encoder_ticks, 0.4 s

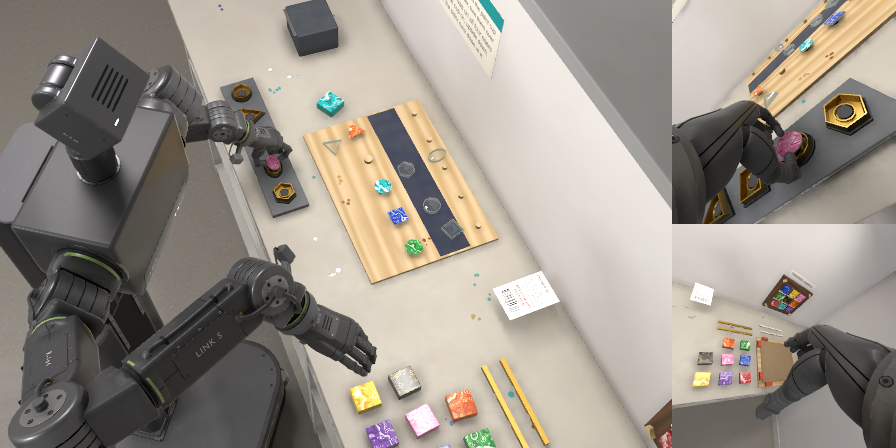R joints 144 48 -122 121 90 -68 70, 473 -166 449, 0 0 -100, 100 0 0, 81, tips 13 -10 103, 18 89 104, 3 90 105, -11 90 102, -24 88 86. L joints -55 0 38 129 28 -44 8, 166 419 35, 4 -2 -100, -82 -57 -2, 16, tips 14 -19 91, 14 -58 92, 6 -38 54, -9 -35 49, -18 -34 44. Torso joints 870. Base. Camera 598 -602 1531, -14 51 -85, 97 24 -2
3684,2595,665,3426,3072,1272,2844,81,13,-10,103,18,89,104,3,90,105,-11,90,102,-24,88,86,1418,2050,2478,3516,2367,1551,2141,16,14,-19,91,14,-58,92,6,-38,54,-9,-35,49,-18,-34,44,870,0,0,2048

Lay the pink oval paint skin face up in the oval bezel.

3684,2595,665,3426,3072,1272,2845,81,13,-10,103,18,89,104,3,90,105,-11,90,102,-24,88,86,1423,2048,2471,3499,2363,1565,2136,18,14,-17,91,14,-60,92,6,-37,54,-9,-35,49,-18,-34,44,870,0,0,2048
